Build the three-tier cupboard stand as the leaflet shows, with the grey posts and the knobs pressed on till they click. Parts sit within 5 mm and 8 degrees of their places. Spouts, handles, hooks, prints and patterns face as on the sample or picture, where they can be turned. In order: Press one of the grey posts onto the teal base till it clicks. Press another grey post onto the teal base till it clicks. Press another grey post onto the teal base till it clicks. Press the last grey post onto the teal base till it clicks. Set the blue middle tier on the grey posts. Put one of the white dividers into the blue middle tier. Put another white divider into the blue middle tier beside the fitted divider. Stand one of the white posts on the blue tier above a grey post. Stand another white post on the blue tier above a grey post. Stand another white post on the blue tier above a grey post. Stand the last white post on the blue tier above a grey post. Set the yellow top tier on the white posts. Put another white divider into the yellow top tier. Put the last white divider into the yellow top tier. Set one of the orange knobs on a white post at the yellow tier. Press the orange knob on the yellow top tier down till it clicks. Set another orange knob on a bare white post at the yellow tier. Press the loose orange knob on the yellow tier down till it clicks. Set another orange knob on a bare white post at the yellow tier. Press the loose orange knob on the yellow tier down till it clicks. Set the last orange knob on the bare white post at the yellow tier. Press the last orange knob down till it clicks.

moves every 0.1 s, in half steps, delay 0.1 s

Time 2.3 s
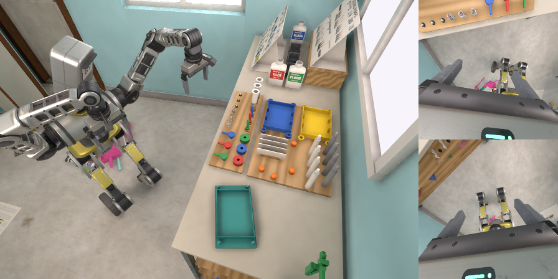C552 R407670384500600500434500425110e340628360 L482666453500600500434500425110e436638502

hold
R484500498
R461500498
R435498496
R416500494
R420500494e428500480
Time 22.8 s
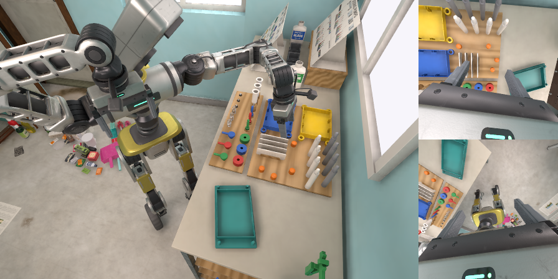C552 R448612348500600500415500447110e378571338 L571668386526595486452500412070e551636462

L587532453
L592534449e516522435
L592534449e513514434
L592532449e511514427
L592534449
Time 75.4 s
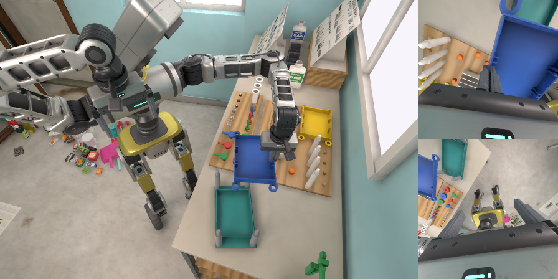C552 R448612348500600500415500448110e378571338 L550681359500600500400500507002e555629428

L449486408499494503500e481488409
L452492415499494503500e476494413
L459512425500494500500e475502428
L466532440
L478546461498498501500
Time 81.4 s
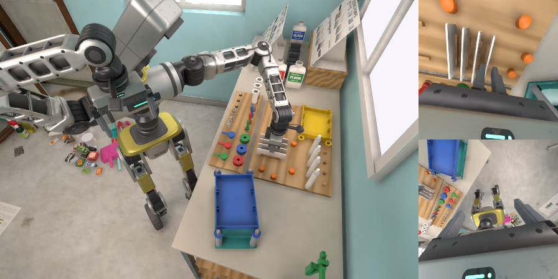C552 R448612348500600500415500448110e378571338 L564716400500600500470500405014e549637466

L500500500
L500504500
L501520502
L501540502498502501500
L500546500
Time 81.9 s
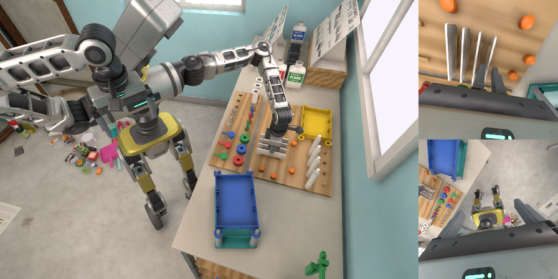C552 R448612348500600500415500447110e378571338 L564720400499600500469500405014e549637465

L502540499
L500524500
hold
hold
L500498500500500500486
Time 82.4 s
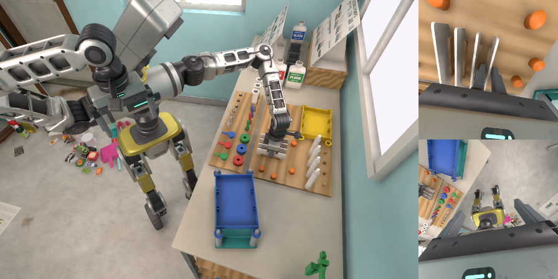C552 R448612348500600500415500447110e378571338 L564725400500600500469499405014e550639463

hold
hold
hold
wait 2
L500474500
L499446498
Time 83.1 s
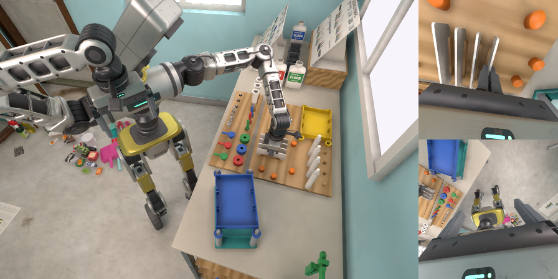C552 R448612348500600500415500447110e378571338 L564725400499600500469500405003e550639463

L494430489500498500500
L485428475
L472432455500494500500
L462436439500492500500e518490460
L457436430502492499500e521488444
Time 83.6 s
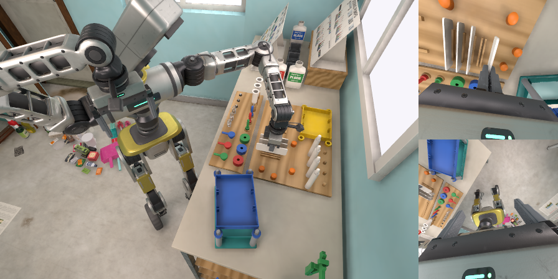C552 R448612348500600500415500447110e378571338 L559705391500600499473499404003e551636462

L456436426500492500500e521488438
L454438427500492500500e520490434
L454436427500492500500e513484428
L456438428500492500500
L456444428500492500500
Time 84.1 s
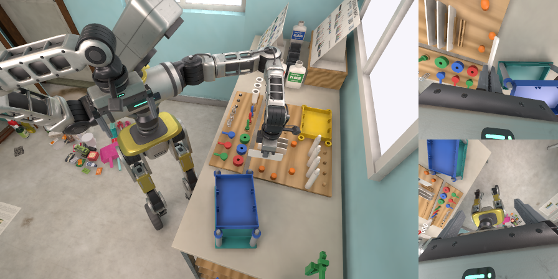C552 R448612348500600500415500447110e378571338 L547688372500600500480500402003e555632444

L453458425500490500500
L451472420500490500500
L449478414498490501500
L447478413498490501500e483480407
L444478411500490500500
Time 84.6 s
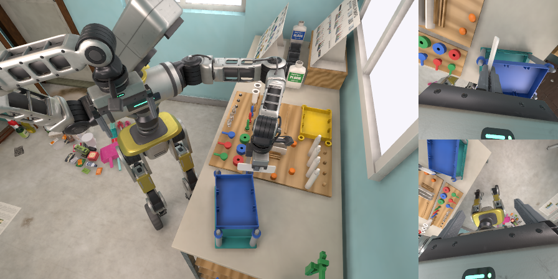C552 R448612348500600500415500448110e378571338 L535680353500600500488500401003e554629425

L445478413500490500500
L449482418498490501500
L455492425498492501500
L461514435500492500500
L467534446500494500500
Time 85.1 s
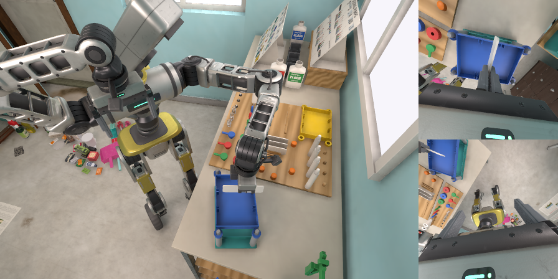C552 R448612348500600500415500447110e378572338 L522676331500600500497500400003e546626401

L479546465
L490544482498498501500
L496528493
hold
L500500500
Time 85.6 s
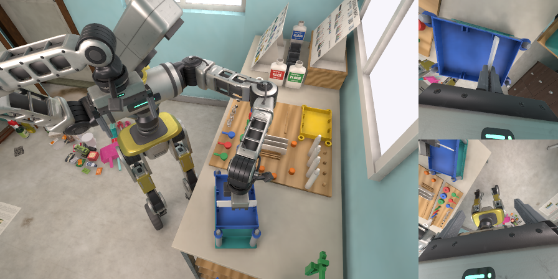C552 R448612348500600500415500447110e378572338 L517686324500600500500500400003e541630392

hold
L501500502
L501510502
L501520502
L501526502501500497500e501504502
L501528502e501504502
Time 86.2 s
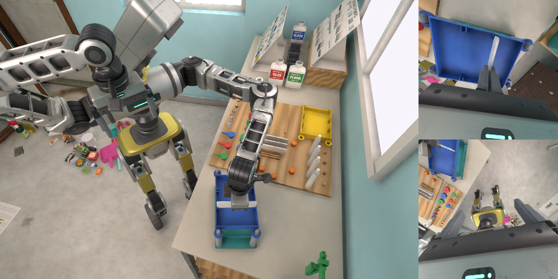C552 R448612348500600500415500447110e378571338 L518689325500600500500500400003e541632392

L500528500
L500528500
L500518500
hold
hold
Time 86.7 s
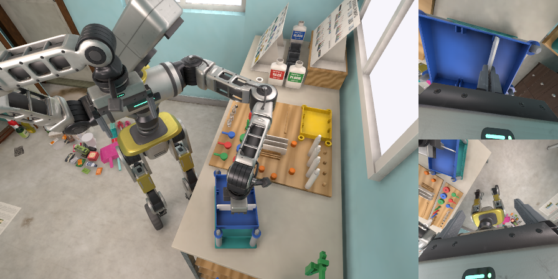C552 R448612348500600500415500448110e378571338 L518694325500600500500500400003e541634392

L500502500500500500511
hold
hold
hold
L500484500
L500458500
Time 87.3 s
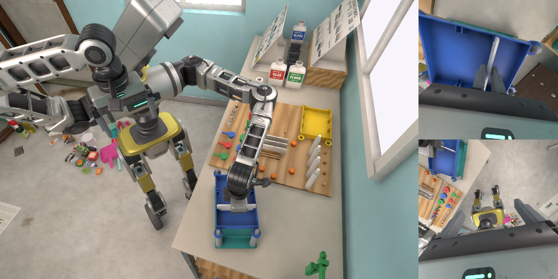C552 R448612348500600500415500448110e378571338 L518694325500600500500500400014e541633392

L504436505
L509428514500502500500
L519438530500504500500
L530456549500506500500
L537482564500506500500e535490566
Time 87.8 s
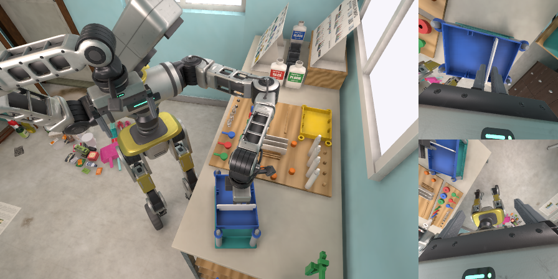C552 R448612348500600500415500447110e378571338 L520680328501600500498500400014e543628396

L542508572500508500500e536498572
L546524577502508499500
L551530582503510501500
L553534585501510502500
L551534588500510500500
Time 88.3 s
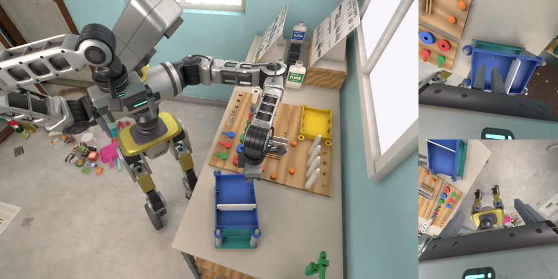C552 R448612348500600500415500448110e378571338 L531681347501600500491500400014e553628416

L551534586500508500500
L550534582502508499500
L548536579502508499500
L548544579500508500500
L548550579500508500500
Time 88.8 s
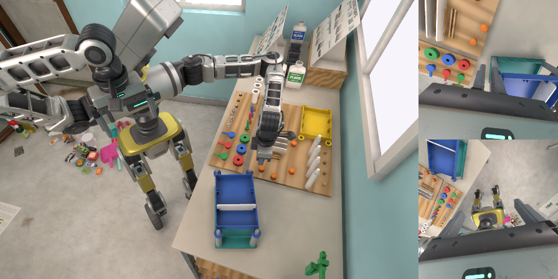C552 R448612348500600500415500448110e378571338 L545691370500600500483500402014e555633441

L546552579500508500500
L546552579502510499500
L548552579502510499500
L548552579500508500500
L546552579500508500500
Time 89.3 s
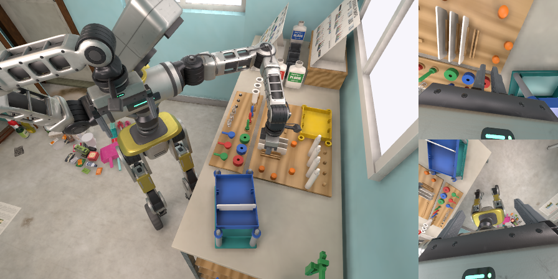C552 R448612348500600500415500448110e378571338 L559706393500600500474500404014e550636464

L543546570500506500500
L533534552500506500500
L519520531
L506508513
L501502502
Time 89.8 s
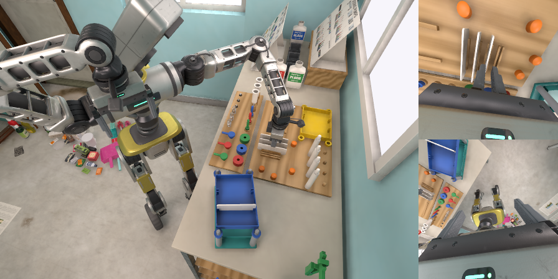C552 R448612348500600500415500448110e378571338 L567715407500600500469500405014e546635472

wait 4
L499500498
hold
hold
hold
L500522500
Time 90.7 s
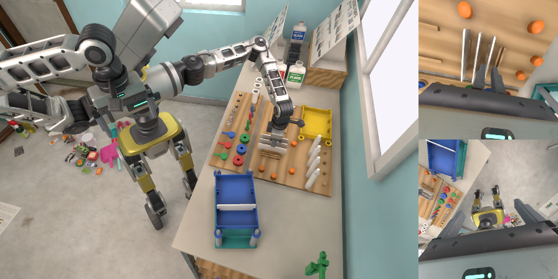C552 R448612348500600500415500447110e378571338 L567715407500600500469500405014e546635471

L501544502
L501550502
L499542503
L500524500
L500508500
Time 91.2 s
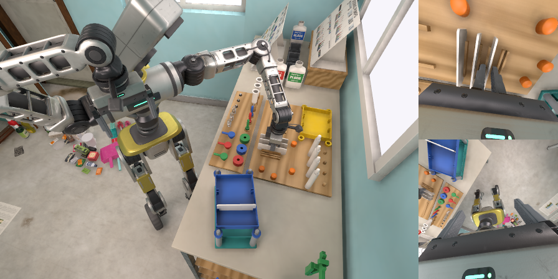C552 R448612348500600500415500447110e378571338 L567725407500600500469500405014e548637468

hold
L500500500500500500486
hold
hold
hold
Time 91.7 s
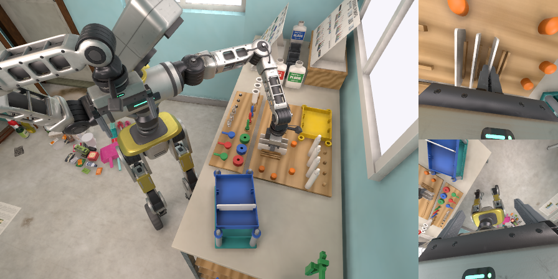C552 R448612348500600500415500447110e378571338 L567725407500600500469500405003e548637468

hold
hold
L500472500
L497442499
L490428491500498500500
L482430479500496500500
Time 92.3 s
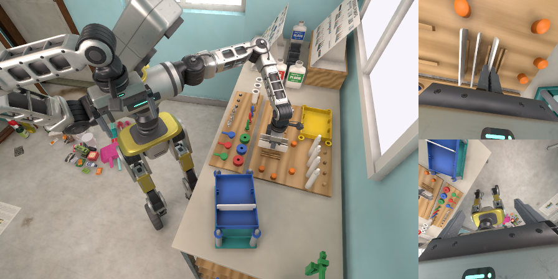C552 R448612348500600500415500448110e378571338 L566716406500600500470500405003e547635471

L468436456500494500500
L454442435500492500500
L447446425500492500500
Re500502500 L444446424500490500500e526494440
L442444425500490500500
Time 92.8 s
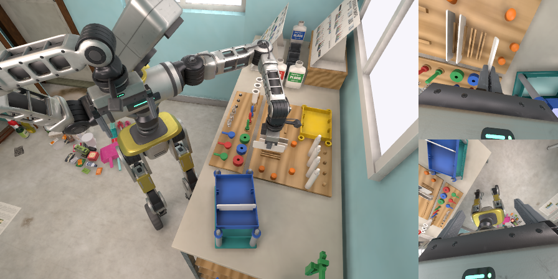C552 R448612348500600500415500448110e378571338 L554700390500600500477500403003e551635462

L444442424500490500500
L442446423501490502500
L444448422501490502500
L444450424500490500500
L444454424498490501500e502478415
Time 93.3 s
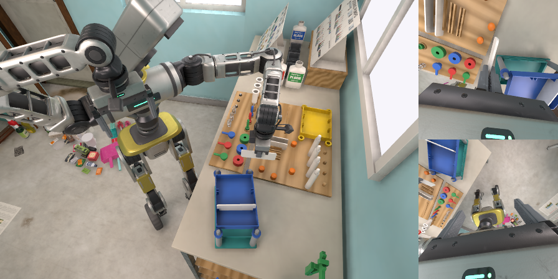C552 R448612348500600500415500447110e378571338 L539685370501600500486501401003e555632440

L441458421498490501500e497472410
L440460419500488500500e490478402
L442468423500488500500e483480407
L446482430500490500500
L454504435498492501500
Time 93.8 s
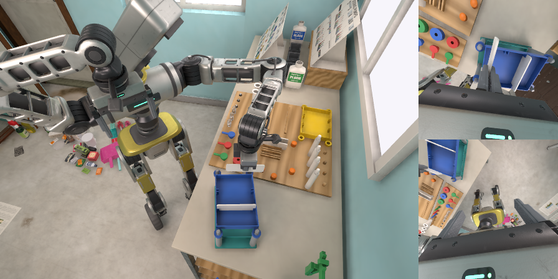C552 R448612348500600500415500448110e378572338 L524676349501600501496501400003e552626415

L460530444498494501500
L473548465498496501500
L487546481
L496528493
L499510498500500500500
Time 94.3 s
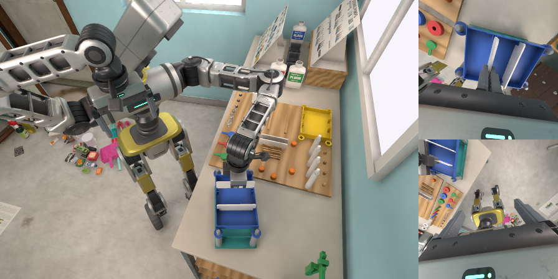C552 R448612348500600500415500447110e378572338 L518685341500600500499500400003e549629406

hold
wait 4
L501498502
hold
hold
hold
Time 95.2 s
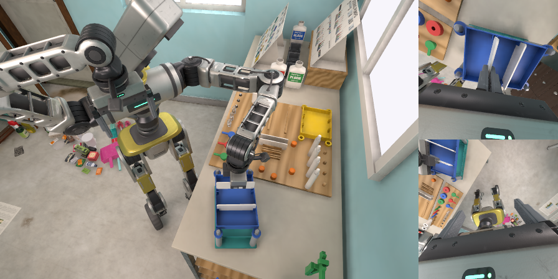C552 R448612348500600500415500448110e378572338 L518685341500600500499500400003e549630406

L500512500
L500522500
L500528500
L500528500
L500530500
L500530500
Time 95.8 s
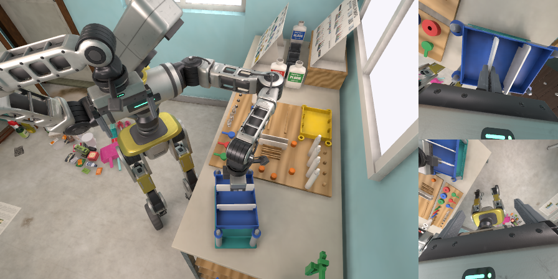C552 R448612348500600500415500448110e378572338 L518691341500600500499500400003e549633406

L500520500
hold
hold
L500500500500500500511
hold
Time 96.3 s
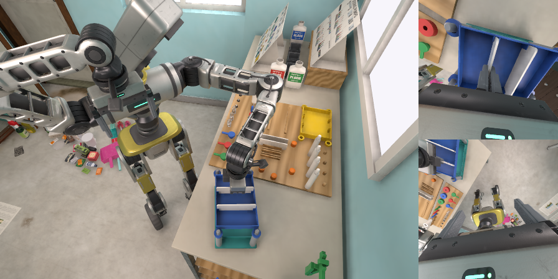C552 R448612348500600500415500447110e378572338 L518694341500600500499500400003e549634406

hold
hold
L500498500
L500476500
L502450499500500500520
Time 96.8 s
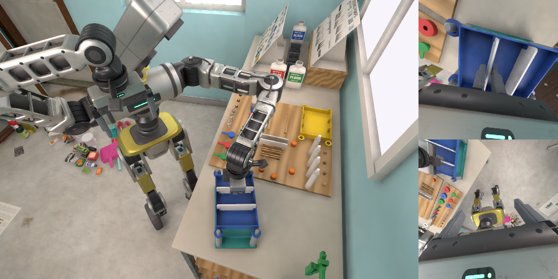C552 R448612348500600500415500447110e378572338 L518693341500600500499500400014e549634406

L510434503e503466509
L520432510e507466519
L537444521499504498500e511474532
L555464532501508497500e515488543
L573484540501510496500e518492559
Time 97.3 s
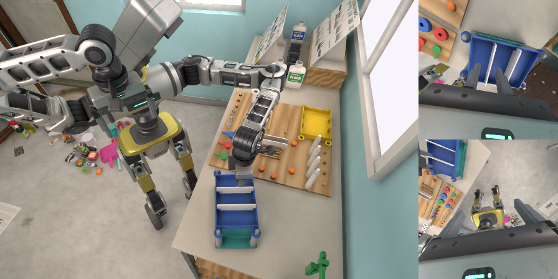C552 R448612348500600500415500448110e378571338 L525678345501600500496500400034e551627412

L586500547501510496500
L592508551501510496500
L593508550501510496500
L593508550501510496500
L593508550500512494500
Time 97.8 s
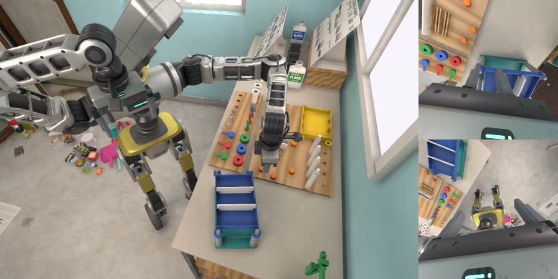C552 R448612348500600500415500447110e378571338 L549679358505600499487500401034e555628430

L591510549498512494500
L593508548498510494500
L593508550501510496500e498498543
L592508551501512496500
L591508549498512494500
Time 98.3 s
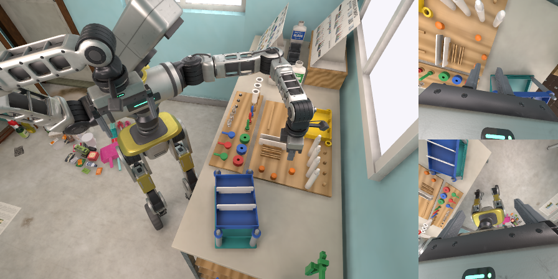C552 R448612348500600500415500448110e378571338 L574681371509600498477500403034e555630443

L591508549498510494500
L593508548499510496500
L591508549501512496500
L581516544500510494500
L567528536498508494500
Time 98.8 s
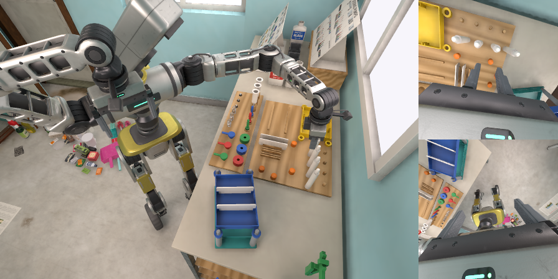C552 R448612348500600500415500447110e378571338 L598684384513599496467500406034e554632449

L549534525499506496500
L531536515499504498500
L513524506
L503510501
hold
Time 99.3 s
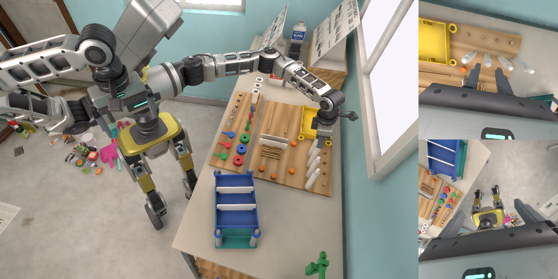C552 R448612348500600500415500448110e378571338 L605691388514599494464500407034e554634449

hold
L500500500
L500502500
L502518499
L504538499
L506546498
L506540498e504502488
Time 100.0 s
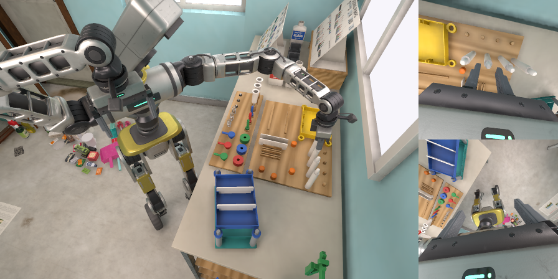C552 R448612348500600500415500447110e378571338 L606695388514599494464500407034e554635448

L504524499
hold
hold
L500500500500502500466
hold
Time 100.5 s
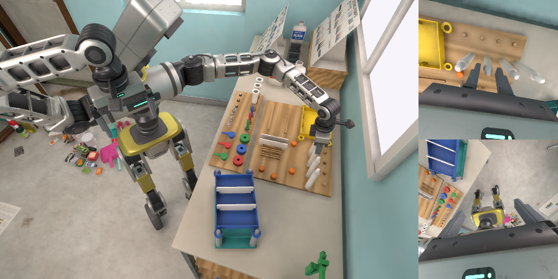C552 R448612348500600500415500448110e378571338 L606700388514599494464500407034e555635447

hold
hold
hold
hold
L500468500
L500434500
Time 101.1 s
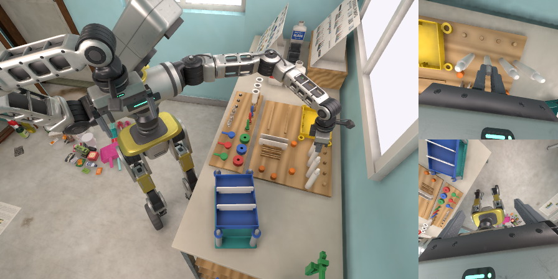C552 R448612348500600500415500448110e378571338 L606700388514599494463500407012e555635447

L500406500
L500394500
L497390499
L494396496
L482412485
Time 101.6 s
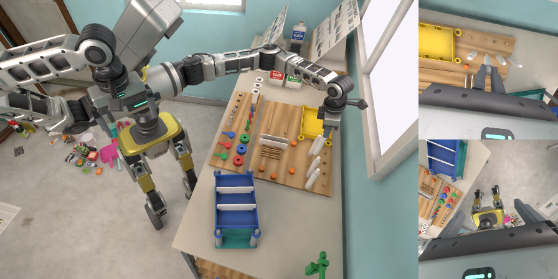C552 R448612348500600500415500448110e378571338 L606671387514599494463500407012e555629447

L464432470
L446456455e500480483
L432472445e501482478
L421484436e500490477
L415490432e502492468
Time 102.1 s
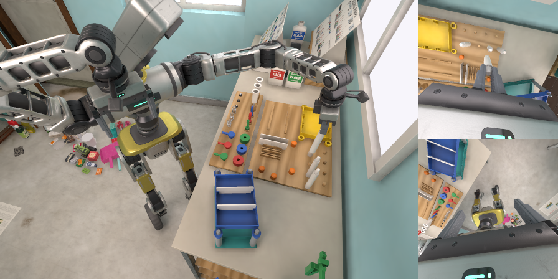C552 R448612348500600500415500448110e378571338 L591659375514599494464500407012e555624442

L412490429501498502500e500488458
L410490429e498486452
L410488429500500500500
L412488429
L412490429
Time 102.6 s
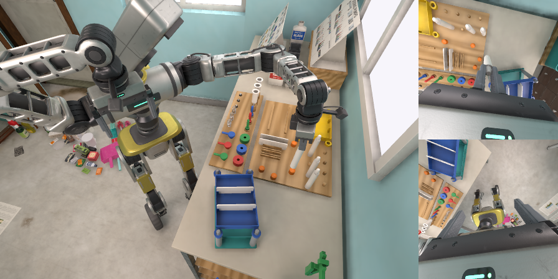C552 R448612348500600500415500447110e378571338 L570657358514599495464500407012e554622432

L412490429
L412490429e481480433
L412488429
L412488429
L412490429
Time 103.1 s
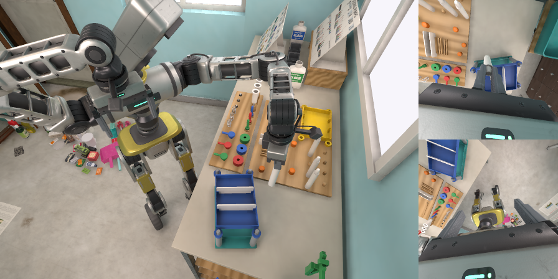C552 R448612348500600500415500448110e378571338 L544653337514599495464500407012e548617409

L412490429
L412488429e450484422
L412488429e442480425
L413488431e435482427
L415492432
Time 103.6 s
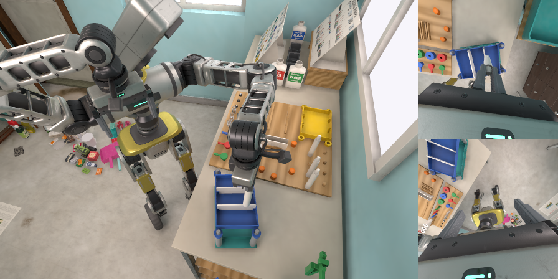C552 R448612348500600500415500447110e378571338 L522651320514599495464501407012e537613392

L421496436
L430512444
L442532454498498501500
L464546470
L482546485500500500500
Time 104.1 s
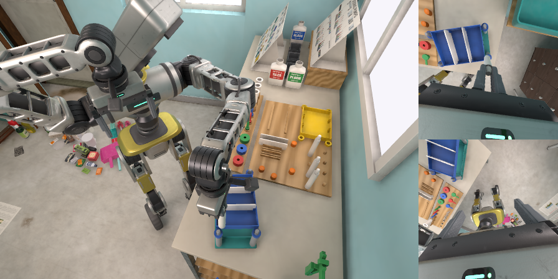C552 R448612348500600500415500447110e378571338 L503656305514599495465500406012e519615375

L494530494
hold
hold
hold
L499508504
L498516505498500501500
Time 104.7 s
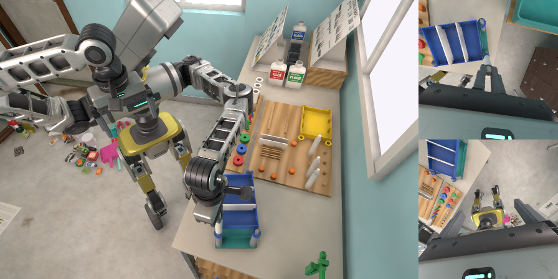C552 R448612348500600500415500447110e378571338 L502659304514599495465500406012e518617374

L498522505e510502503
L501522502
L500524500
L500528500
L499534498
